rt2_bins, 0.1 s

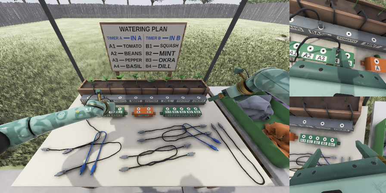R 557 -421 200, 48 15 -87, 34 -94 2, 110. L 590 225 94, 73 1 -68, 0 -100 -1, 13. Base. Head 0 43. Camera 159 0 573, 73 0 -68, 0 -100 0

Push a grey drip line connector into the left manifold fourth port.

0 128 128 128 128 128 128 0 128 129 125 128 125 128 255 128 128 128 128 128
